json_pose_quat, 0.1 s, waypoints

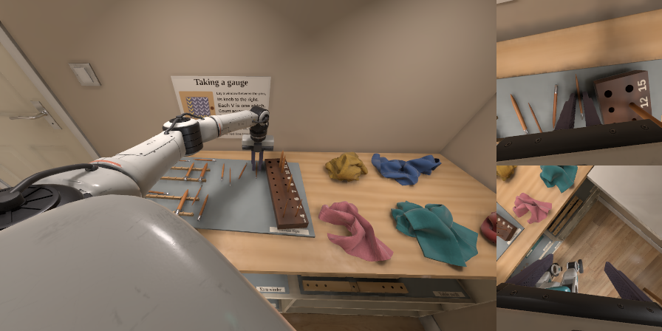R 274 -280 331, 15 4 -99, -29 -95 -8, 128. L 590 420 21, 0 0 -100, 63 -77 0, 18. Base. Head 42 41. Camera 132 57 545, 56 51 -66, 67 -74 0
{"right": {"position": [0.274, -0.280, 0.331], "rotation": [0.028, -0.986, 0.151, -0.070], "gripper": 0.128}, "left": {"position": [0.590, 0.420, 0.021], "rotation": [0.001, -0.942, -0.336, -0.002], "gripper": 0.018}, "base": [0.000, 0.000, 0.000], "head": [0.740, 0.719]}

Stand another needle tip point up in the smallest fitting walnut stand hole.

{"right": {"position": [0.273, -0.281, 0.331], "rotation": [0.025, -0.986, 0.147, -0.068]}, "left": {"position": [0.590, 0.420, 0.020], "rotation": [-0.001, -0.943, -0.332, 0.002], "gripper": 0.000}, "head": [0.738, 0.720]}
